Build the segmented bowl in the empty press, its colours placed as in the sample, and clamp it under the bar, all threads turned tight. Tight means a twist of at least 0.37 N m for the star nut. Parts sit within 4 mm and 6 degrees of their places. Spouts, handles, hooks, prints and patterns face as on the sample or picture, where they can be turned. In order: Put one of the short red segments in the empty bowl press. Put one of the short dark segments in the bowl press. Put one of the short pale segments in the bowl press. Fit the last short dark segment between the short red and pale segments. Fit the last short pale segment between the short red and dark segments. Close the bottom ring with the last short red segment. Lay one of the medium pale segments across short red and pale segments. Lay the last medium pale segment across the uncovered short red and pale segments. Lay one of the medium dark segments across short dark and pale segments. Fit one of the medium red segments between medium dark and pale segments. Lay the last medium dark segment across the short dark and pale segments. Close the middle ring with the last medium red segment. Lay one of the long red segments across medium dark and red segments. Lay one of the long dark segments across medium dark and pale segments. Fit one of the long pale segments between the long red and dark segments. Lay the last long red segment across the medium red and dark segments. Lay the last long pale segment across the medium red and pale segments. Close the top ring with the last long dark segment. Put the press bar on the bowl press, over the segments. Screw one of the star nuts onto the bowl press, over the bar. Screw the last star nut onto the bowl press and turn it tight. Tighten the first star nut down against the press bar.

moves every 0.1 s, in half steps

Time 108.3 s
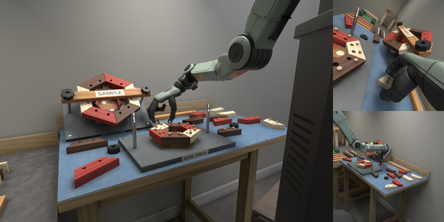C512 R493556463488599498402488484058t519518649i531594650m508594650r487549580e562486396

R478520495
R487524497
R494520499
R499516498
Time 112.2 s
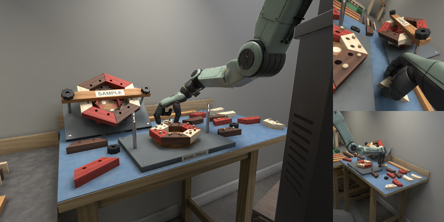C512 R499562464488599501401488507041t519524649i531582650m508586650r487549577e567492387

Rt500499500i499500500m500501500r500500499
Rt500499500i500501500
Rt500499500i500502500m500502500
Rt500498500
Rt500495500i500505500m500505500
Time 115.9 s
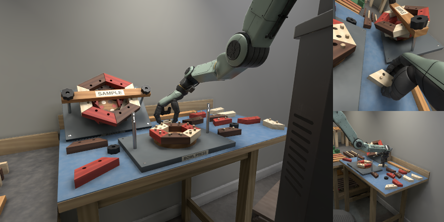C512 R500562473500600500400500505039t519528648i531586650m508586649r487548576e562485399

R503486495t504540486i498478494m499480493r500500497
R507462484r500500497
R515448470r500501497
R522446457
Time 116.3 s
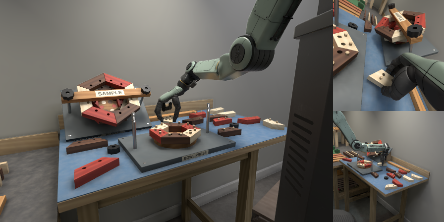C512 R502555470499600500400499505038t519528649i531585650m508586649r487549573e564488394

R528448446m499481493r500501497
R532448438499498498500
R536450430r500501497
R541462420497498500500
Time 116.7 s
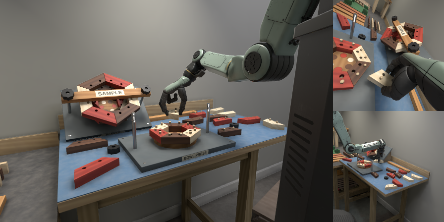C512 R509544456500600501400500505038t519528649i531585650m508586649r487550569e570495380

R545476412
R547486408497498500500r500502499
R547492408499496498500
R544496415
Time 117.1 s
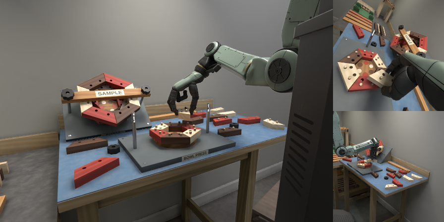C512 R519540436500600501400500503038t519528649i531585650m508586649r487552568e577500361

R540498422
R532502435497498500500
R527510447
R519514464
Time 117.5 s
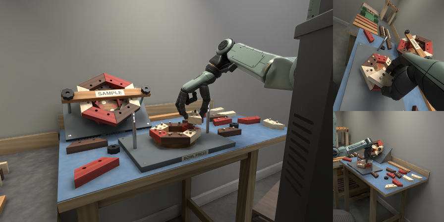C512 R526540421499600500400499502038t519528649i531585650m508586649r487552567e583500346

R512514477
R506508488
hold
hold
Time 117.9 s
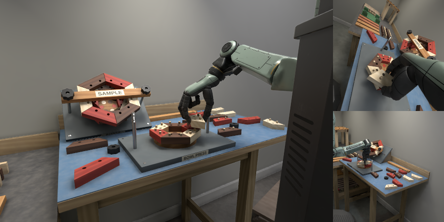C512 R528542418500600500400500502038t519528649i531585650m508586649r487552567e584500342

hold
hold
R501504502
R501508502
R501508502
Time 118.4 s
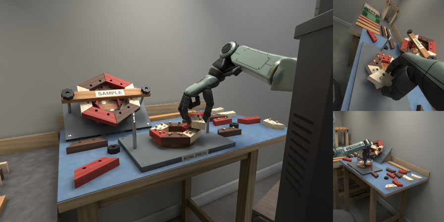C512 R528543418500600500400500502038t519528649i531585650m508586649r487552567e584500342

R502506499
R502506499
R500508500
R500512500
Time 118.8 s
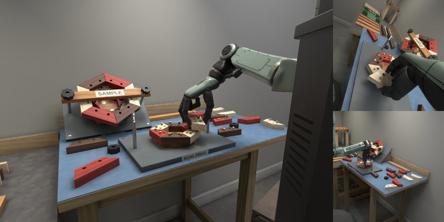C512 R528545418500600500400500502038t519528649i531585650m508586649r487552567e584500342

R500516500
R502518499
R503516500
hold
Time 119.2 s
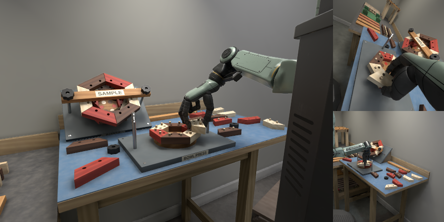C512 R528547418499600500400499502038t519528648i531585650m508586649r487552567e584500342

hold
Rt504531491i498484496m500485495
R502506499t501511498i499494499m500495499
R502504499t500499500i500501500m499500500
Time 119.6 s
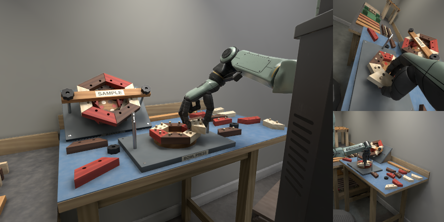C512 R528547418499600500400499502040t519527649i531586650m508586649r487552567e584500341

Rm499501500
R502502499i500501500
R500498500t500500499m500501500
Rt500498500i500502500m500502500
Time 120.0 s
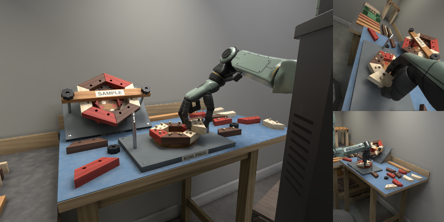C512 R528547418500600500400500502043t519525648i531588650m508588649r487552567e584500341

R501492502t500492500i500507500m501507500r500498503
R504474505500504500500t500491500i500509500m501508500r500497507
R509456511500510500500t500494500i500506500m500506500r500497508
R519460523500520500500i500501500m500501500r500498508
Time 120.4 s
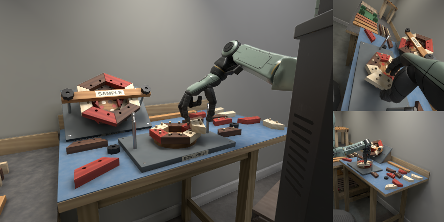C512 R530541420500600500400500508059t519517648i531596650m508596650r487549575e584500342

R530474537500532500500t501501500
R542484548500544500500m500498500r500500504
R548490556500552500500
R552496558500554500500
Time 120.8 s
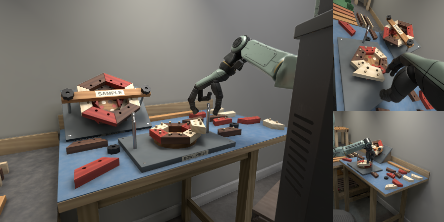C512 R539537431499600499409499541057t520518648i531595650m508594650r487549580e583500341

R553502560502556499500
R554504557500556497500
R554504554500556497500
R557504554502556499500
